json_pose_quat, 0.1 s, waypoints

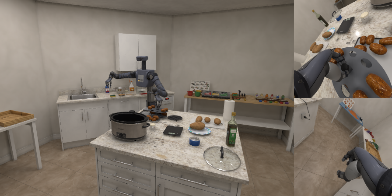R 520 -291 288, 0 -1 -100, 97 26 0, 22, tips 15 21 124, 15 73 126, 7 43 74, -10 40 66, -21 39 59. L 406 614 131, 1 -1 -100, -25 -97 1, 22, tips 16 -28 124, 23 -66 125, 6 -64 124, -10 -42 56, -22 -42 51. Base. Camera 1972 1981 715, -69 -69 -22, -71 71 0
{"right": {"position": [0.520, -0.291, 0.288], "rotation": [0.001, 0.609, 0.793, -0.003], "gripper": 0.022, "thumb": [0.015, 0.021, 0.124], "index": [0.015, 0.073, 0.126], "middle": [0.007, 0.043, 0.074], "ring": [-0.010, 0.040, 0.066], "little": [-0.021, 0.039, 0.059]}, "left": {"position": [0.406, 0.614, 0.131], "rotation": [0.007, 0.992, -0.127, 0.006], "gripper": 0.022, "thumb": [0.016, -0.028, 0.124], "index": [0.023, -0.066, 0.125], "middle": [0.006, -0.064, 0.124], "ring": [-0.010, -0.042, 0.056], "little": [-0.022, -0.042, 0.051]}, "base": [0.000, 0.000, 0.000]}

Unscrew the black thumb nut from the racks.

{"right": {"position": [0.520, -0.291, 0.289], "rotation": [0.001, 0.605, 0.796, -0.003], "middle": [0.007, 0.043, 0.075], "little": [-0.022, 0.039, 0.059]}, "left": {"rotation": [0.001, 0.999, -0.044, 0.003], "gripper": 0.026, "thumb": [0.015, -0.025, 0.124], "index": [0.023, -0.068, 0.125], "middle": [0.006, -0.067, 0.124], "ring": [-0.009, -0.041, 0.058], "little": [-0.021, -0.042, 0.051]}}
